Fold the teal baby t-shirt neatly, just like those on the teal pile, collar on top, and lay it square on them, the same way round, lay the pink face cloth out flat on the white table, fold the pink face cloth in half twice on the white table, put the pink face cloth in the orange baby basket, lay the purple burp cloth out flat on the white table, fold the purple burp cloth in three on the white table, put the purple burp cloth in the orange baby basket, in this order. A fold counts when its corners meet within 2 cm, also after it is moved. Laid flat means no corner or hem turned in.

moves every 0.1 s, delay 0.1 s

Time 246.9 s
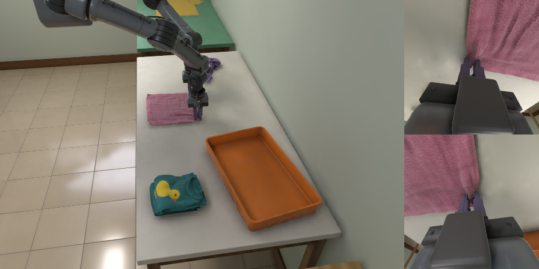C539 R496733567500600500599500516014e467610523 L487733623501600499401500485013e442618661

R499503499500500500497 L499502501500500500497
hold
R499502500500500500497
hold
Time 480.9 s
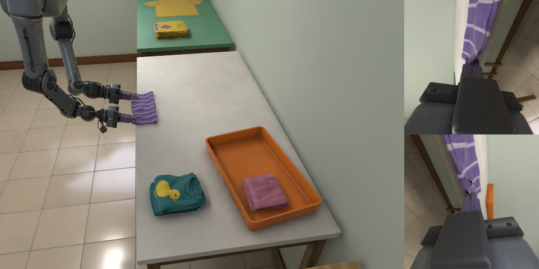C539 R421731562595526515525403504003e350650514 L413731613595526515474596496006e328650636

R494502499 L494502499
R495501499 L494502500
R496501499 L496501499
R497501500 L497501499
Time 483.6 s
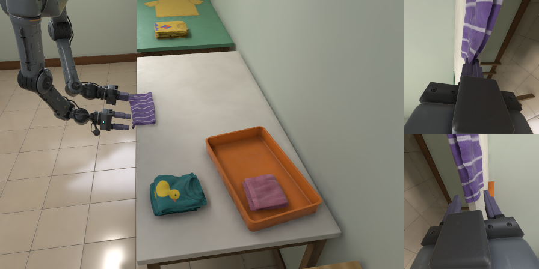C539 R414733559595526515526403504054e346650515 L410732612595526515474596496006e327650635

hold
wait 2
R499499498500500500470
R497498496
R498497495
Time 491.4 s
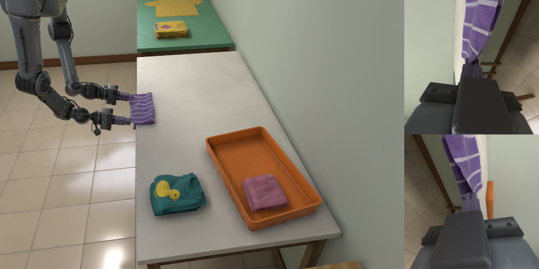C539 R416731557595526515525403504002e346649510 L410732613595526515474596496006e327650635

hold
hold
hold
R500500501500500500540
R500500500500500500540
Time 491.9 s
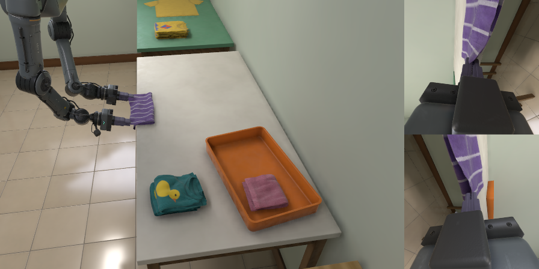C539 R415732557595526515525403504002e346649511 L410732612595526515474596496006e327650635

R500500500500500500540
R500500500500500500540
R500500500500500500540
R500500500500500500540
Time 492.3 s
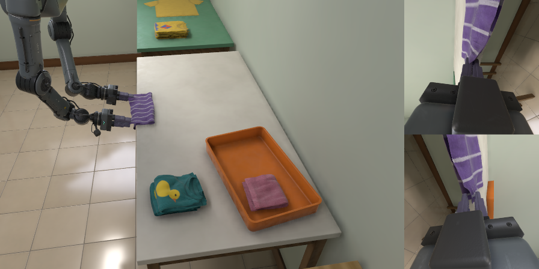C539 R415732557595526515525403504024e346649511 L410732612595526515474596496006e327650635

hold
hold
hold
hold
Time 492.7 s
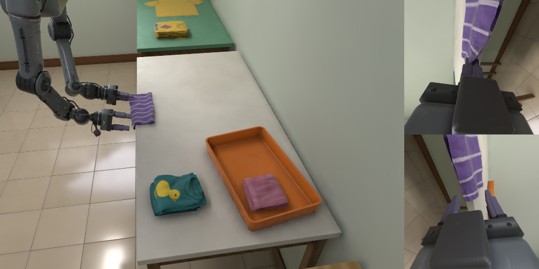C539 R415732557595526515525403504064e346649511 L410732612595526515474596496006e327650635

hold
R501501501
hold
R501502504
R501504507
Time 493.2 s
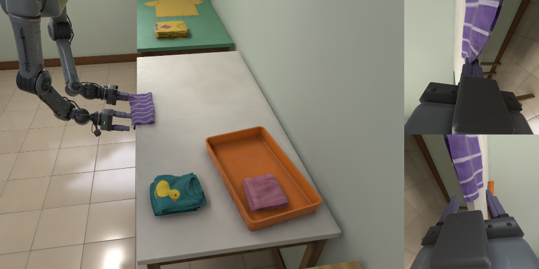C539 R416732558595526515525403504064e346650512 L410732613595526515474596496006e327650635

R503505509
R506504508
R509503506
R511502505
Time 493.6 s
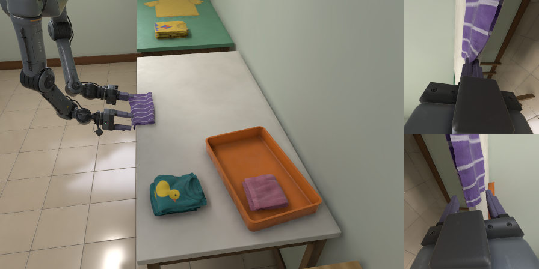C539 R417734561595526515525403504064e347650518 L410732613595526515474596496006e327650635

R512501504
R511500503
R508500501
R505499500
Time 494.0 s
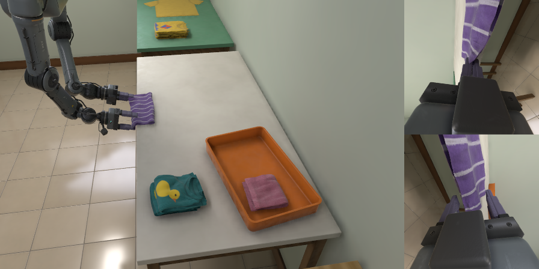C539 R422735563595526515525403504064e350650520 L410732613595526515474597496006e327650635

hold
hold
hold
R499500509
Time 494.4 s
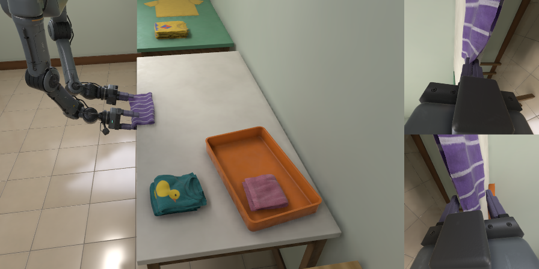C539 R423734563595526515525403504064e351650519 L410732612595526515474596496006e327650635

R498499517
R497498521
R496498519
R497497513
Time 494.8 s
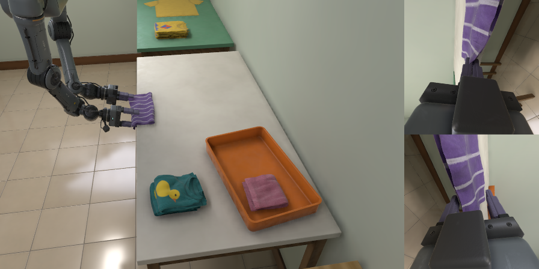C539 R423734569595526515525403504064e351650525 L410732613595526515474597496006e327650635

R497495507
R496493502
R494493499
R494493498
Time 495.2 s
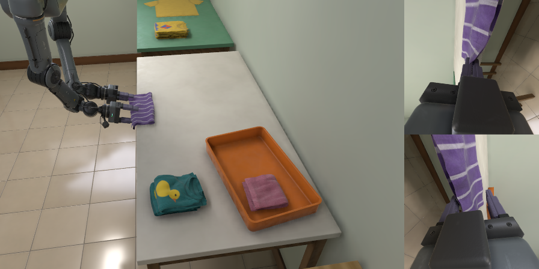C539 R421731572595526515526403504064e349650524 L410732612595526515474596496006e327650635

R494493499
R496492499
R497491497
R500493494
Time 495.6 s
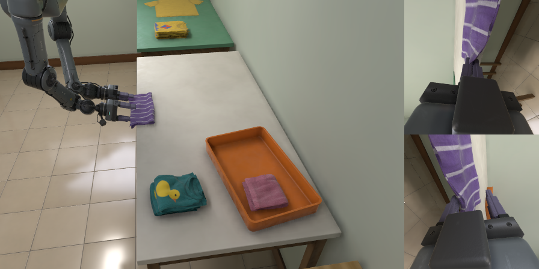C539 R419728572595526515526403504064e347650520 L410732612595526515474596496006e327650635

R502495492
R504497490
R506499489
R507500489
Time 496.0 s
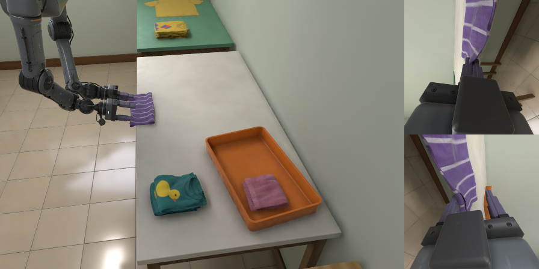C539 R419726569595526515526403504064e347650514 L410732613595526515474596496006e327650635

R507500489
R506500489
R505500490
R503500494
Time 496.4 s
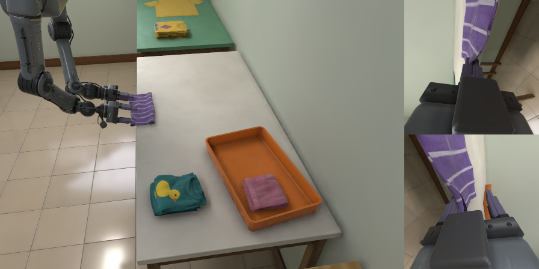C539 R422726564595526515526403504064e348650509 L410732612595526515474596496006e327650635

R501500498
hold
hold
R500500500500500500460
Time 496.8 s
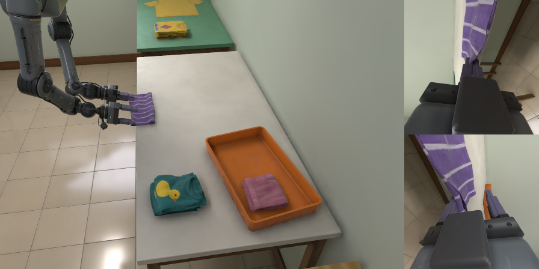C539 R423726562595526515526403504064e349650508 L410732612595526515474596496006e327650635

R500500500500500500460
R500500500500500500460
hold
R500500500500500500460
R500500500500500500460
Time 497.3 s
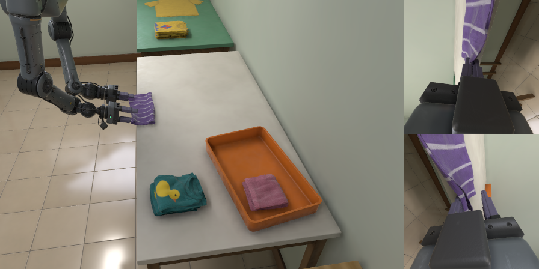C539 R423726562595526515526403504037e349650508 L410732612595526515474596496006e327650635

R500500500500500500470
hold
hold
hold
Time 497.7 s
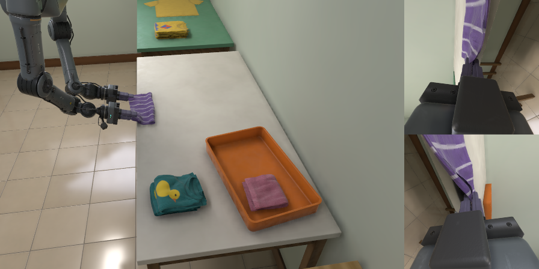C539 R423726562595526515526403504003e349650508 L410732612595526515474596496006e327650635

R500501500
R499502500
R499504500
R498506500
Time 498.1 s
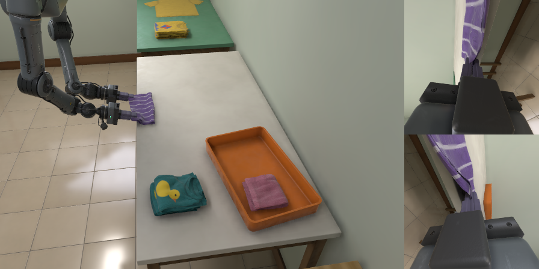C539 R423727562595526515526403504003e349650508 L410732612595526515474596496006e327650635

R498506500
R498505500
R498505499
R498504500
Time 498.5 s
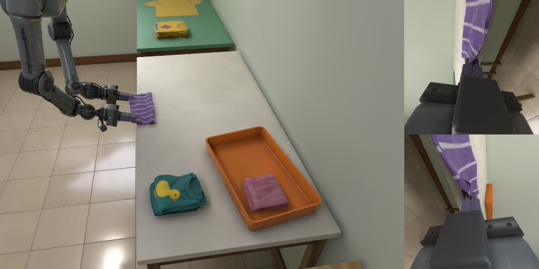C539 R422729562595526515525403504003e349650511 L410732612595526515474596496006e327650635

R499503500
hold
hold
hold
R500499500500500501504 L501499500
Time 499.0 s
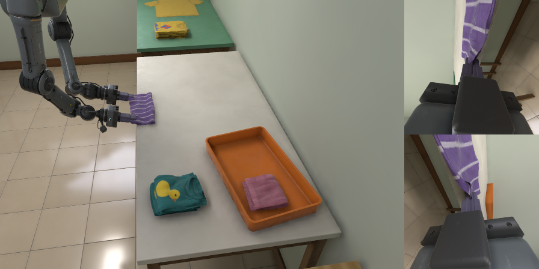C539 R421730562595526515525403504003e348650513 L410732612595526515474596496006e327650635

R500498500 L502497500500500501500
R501497500500500502500 L503496500500500502500
R501497501 L502496501499500502500
R502496500499500502500 L503496501499500502500
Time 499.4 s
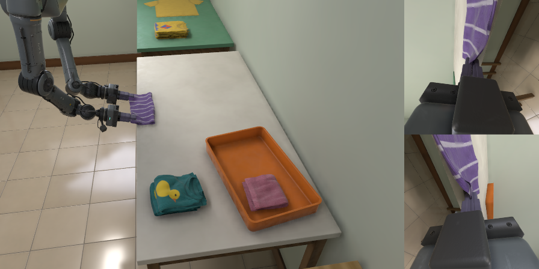C539 R422729562595528515527404504003e348650510 L411731613595528515473596496006e326650637

R502495500499500503500 L503495501500500503500
R503494500500500503500 L504493500500500503500
R504493500500500503500 L505492501499500503500
R504492501499500504500 L506490501499500504500e501499519
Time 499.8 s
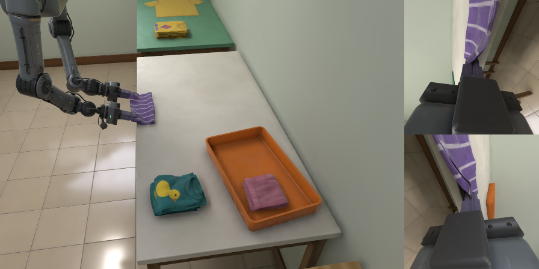C539 R423727562594531515531405505003e349649505 L412729613594531515469595495006e325649643

R505490501499500505500 L508488502499500505500
R507488502499500505500 L509486502499500505500
R508486501499500505500 L510485501500500505500
R509485501499500506500 L511484501499500506500
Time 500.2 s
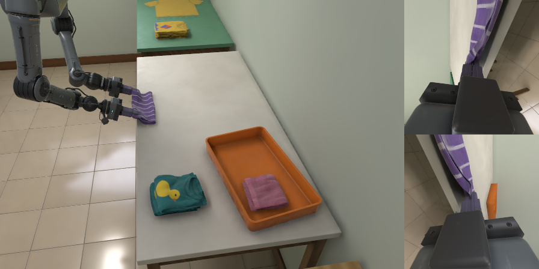C539 R425723563591538514538408506003e350648498 L415724613591538514462592494006e325648651

R511483501499500507500 L513482502499500507500
R513480502499500508500 L514479503499500508500
R515478502499500508500 L515477502499500508500
R517476503499499508500 L516476502498500508500
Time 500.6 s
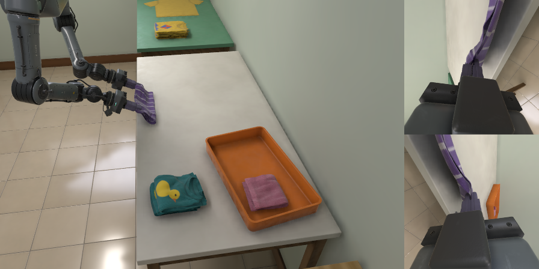C539 R430715563587548513548412507003e352647491 L421716614587548514452588493006e325647659

R519475503499499508500 L518476503498500508500
R521475503499499508500 L520475504499499508500
R523476504499498507500 L521475503499497507500
R525476504498496506500 L522475503498496506500
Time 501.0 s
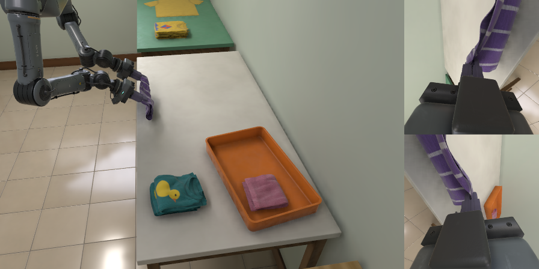C539 R438704565580559513558419509003e357646487 L428705616580559513442581491006e328646664

R527476504498496506500 L523476503498496506500
R528477504499496506500 L523478503499496506500
R528479504499496505500 L522479502499496505500
R526481503499497504500 L521481501499497504500e522504490
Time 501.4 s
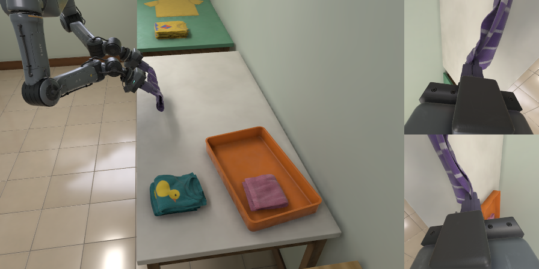C539 R449694566573566516565425515003e366645485 L438694617573567516435575485006e335648660

R524483503499497504500 L519482503499497504500
R522484503500497504500 L518484503499497503500
R520486502500498503500 L516487501500498503500
R517488502499498503500 L513489501500498503500
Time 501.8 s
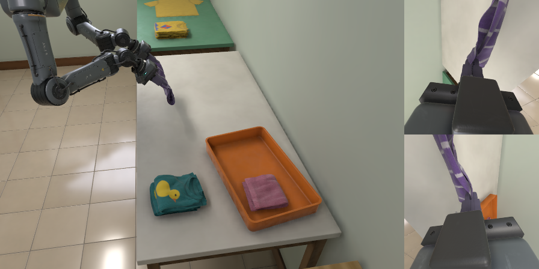C539 R460686568568571519568430519003e373645485 L447686618568571518432570481006e344650655

R515490503 L512489502500498502500
R514490502500499502500 L512490501500498502500
R512492502500499502500 L510492500499499502504
R507495501 L505496500
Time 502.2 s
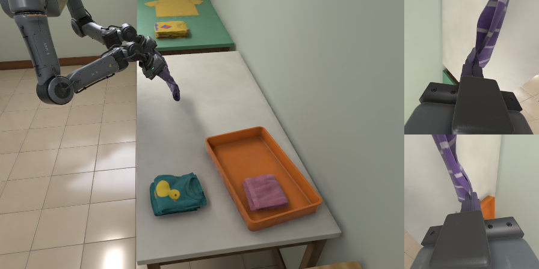C539 R468681569565573519570432521003e375645488 L453681618565573520430568479006e352650651

L501499501
hold
hold
hold
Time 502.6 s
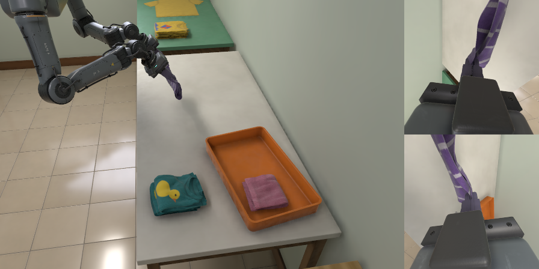C539 R469680569564574520571433521003e375646490 L454680618564574519429567478006e353650651

hold
hold
hold
hold
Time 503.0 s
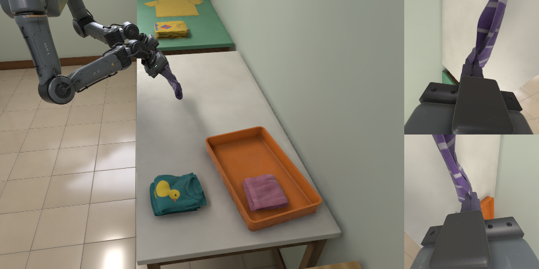C539 R469680569564574520571433521003e375646490 L454680618564574519429567478006e353650651

hold
hold
hold
hold
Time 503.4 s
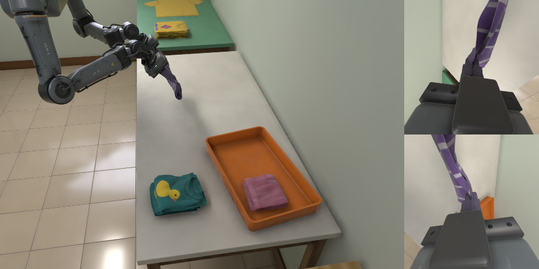C539 R469680569564574520571433521003e375646490 L454680618564574520429567478006e353650651

hold
hold
hold
hold
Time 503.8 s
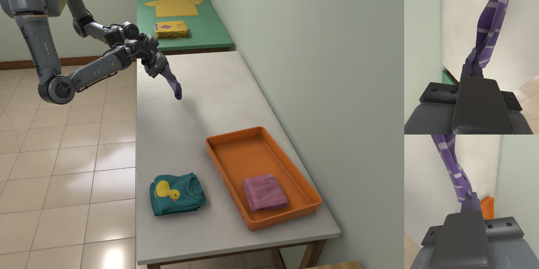C539 R469680569564574520571433521003e375646490 L454680618564574520429567478006e353650651

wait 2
B503497500
B506492500
B510485500
B515479501
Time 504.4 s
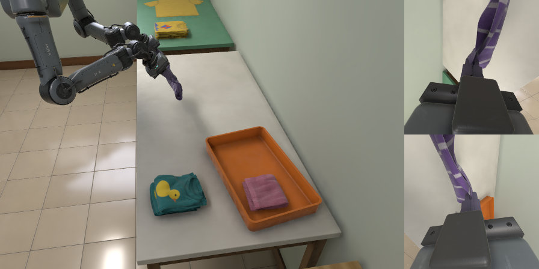C539 R471680567564574520571433521003e377646489 L456680617564574520429567478006e354650649

B519474501
B523469501
B526464501
B529460501
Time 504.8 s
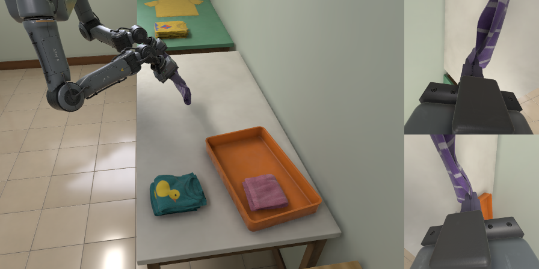C539 R482680557564574520571433522003e387646479 L467680606564574520429567478006e364650640

B532456501
B535452502
B537449502
B538447501
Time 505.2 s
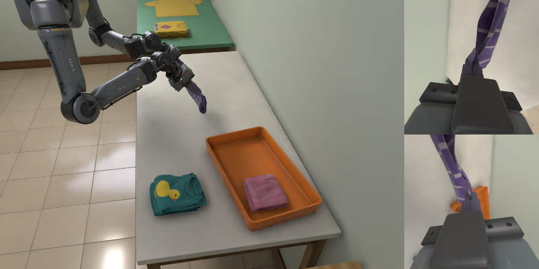C539 R500680540564574520571433522003e404646462 L484680589564574520429567478006e381650623

B540445501
B541444502
B541443502
B541443502
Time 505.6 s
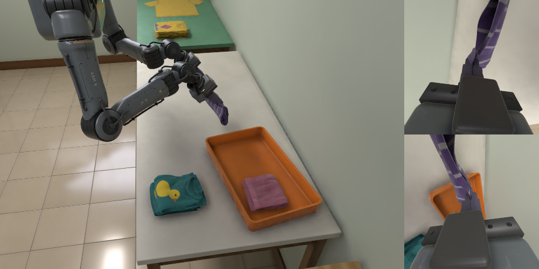C539 R522680519564574521571433522003e426646441 L506680568564574520429567477006e402650602

B540444501
B539445501
R500500500 B538447502
B537450502
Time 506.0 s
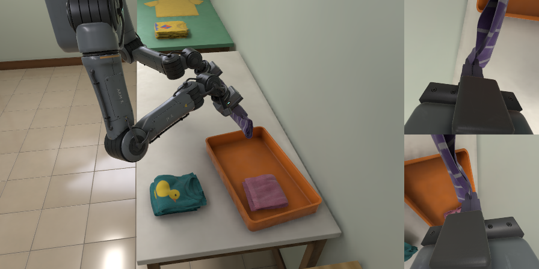C539 R544680498564574521570433523003e448646420 L528680547564574521429567477006e424650580

B535453501
B532457501
B528461501
B525465501
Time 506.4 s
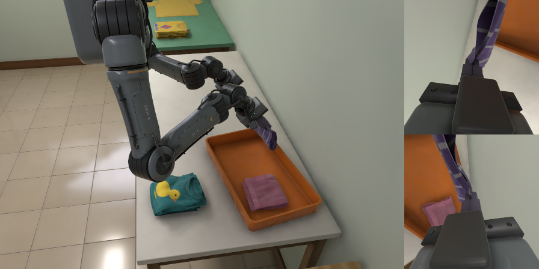C539 R563680481564574521570433523003e468646402 L546680530564574521430567477006e442650562

L499500501 B521470501
B518475501
B514481501
B510487500
